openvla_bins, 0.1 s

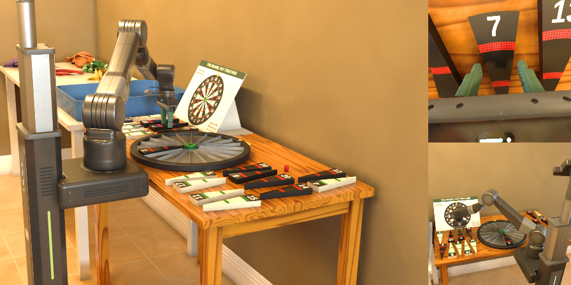R -208 -85 2727, -2 96 27, -48 -25 84, 55. Base. Camera 700, 2 -96 -28

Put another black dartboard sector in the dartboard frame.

128 128 128 128 128 128 67 128 128 128
